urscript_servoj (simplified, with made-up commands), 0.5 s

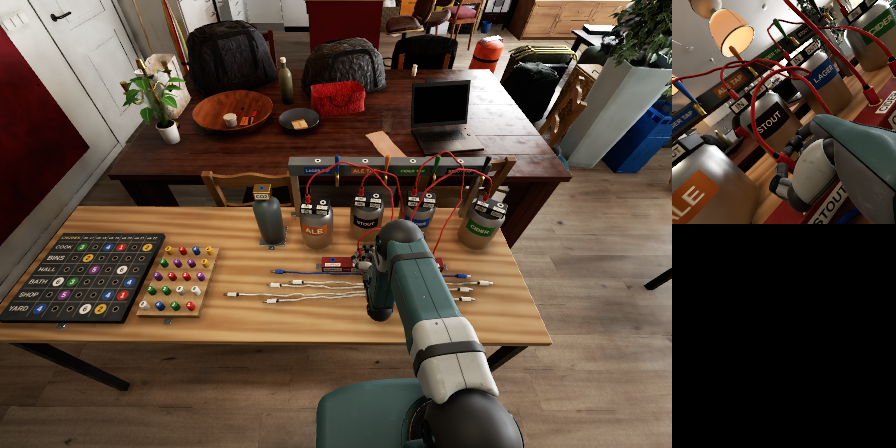R joints -5 90 93 -86 85, 645 90 75, 73 67 -14, 68 -74 -1, 1, tips 17 35 105, 19 59 107, 6 45 62. Torso joints 801. Base. Camera 18 172 949, 65 -1 -76, -1 -100 0
servoj([-0.0928, 1.5670, 1.6282, -1.5048, 1.4880])
rq_move(251)
set_thumb([0.017, 0.035, 0.105])
set_index([0.019, 0.059, 0.107])
set_middle([0.006, 0.045, 0.062])
set_torso([0.801])
set_base([0.000, 0.000, 0.0000])

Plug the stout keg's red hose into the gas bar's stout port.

servoj([-0.0915, 1.6052, 1.5854, -1.4995, 1.4872])
rq_move(255)
set_thumb([0.021, 0.057, 0.092])
set_index([0.023, 0.036, 0.091])
set_base([0.000, 0.000, 0.0003])
